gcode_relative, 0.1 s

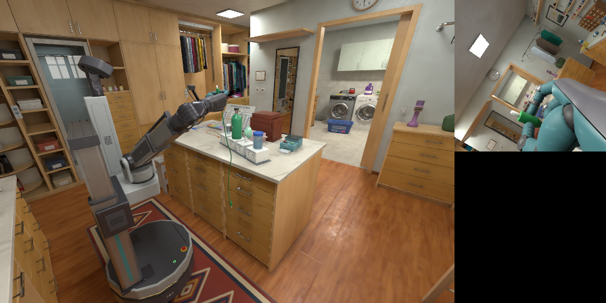R 372 -459 1395, 58 78 22, 80 -60 0, 0, tips 18 37 104, 23 60 104, 7 33 70, -8 29 64, -17 31 56. Base. Camera -150 -1196 1475, 56 73 -39, 79 -62 -3

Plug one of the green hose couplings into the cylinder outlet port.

G91 G1 X-0.4 Y0.0 Z7.4
